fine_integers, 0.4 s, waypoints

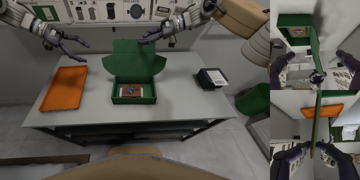R 561 -25 1054, 2 90 -43, -99 6 8, 4, tips 0 -12 144, 0 9 144. L 527 231 1019, 11 -72 -68, 99 10 6, 84, tips 0 51 146, 0 -49 147. Base. Head 0 54. Camera 101 1 1312, 59 0 -81, 0 -100 0
56136,-2512,105414,-14461,16181,10019,434,0,-1206,14390,0,888,14385,52709,23126,101852,16473,17756,-6501,8415,0,5141,14579,0,-4934,14657,0,0,0,-10,9408

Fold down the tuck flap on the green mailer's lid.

55797,-2484,105412,-15242,14952,9022,0,0,-93,13990,0,-618,13678,52715,23146,101843,16468,17757,-6513,7255,0,4579,14598,0,-4217,14670,5,5,5,19,9406
